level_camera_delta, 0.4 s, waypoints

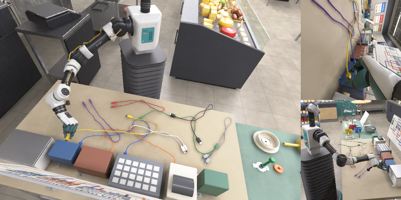R -405 857 448, -14 71 -69, 98 0 -20, 5, tips 15 33 125, 15 59 127, 7 46 62, -10 43 56, -22 42 51. Base. Camera 910, 5 75 66, 100 -7 0

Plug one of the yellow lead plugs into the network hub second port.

R500500490499500500495t501517495i503482494m500500500r500500500l500500500 B500500500
